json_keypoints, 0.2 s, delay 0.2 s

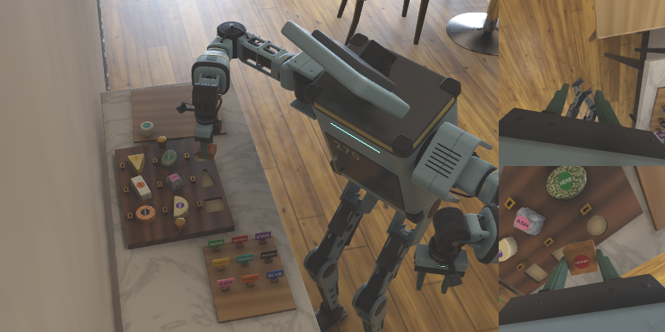R 329 -422 103, 0 -1 -100, -83 -56 1, 51. L 328 391 182, 0 0 -100, 59 -81 0, 48. Base. Camera 1306 750 1441, -52 -52 -68, -72 70 1
{"right": {"points": [329.1, -420.3, 223.5, 358.3, -402.1, 103.2, 299.6, -441.4, 103.7]}, "left": {"points": [328.2, 390.9, 302.2, 348.4, 364.0, 182.1, 308.1, 418.7, 182.3]}, "base": [0.0, 0.0, 0.000]}

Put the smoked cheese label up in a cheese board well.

{"right": {"points": [398.7, -318.9, 222.3, 417.8, -295.7, 102.2, 380.8, -344.0, 102.4]}, "left": {"points": [328.3, 391.3, 301.8, 348.4, 364.3, 181.8, 308.1, 418.9, 181.9]}, "base": [0.0, -0.1, 0.000]}
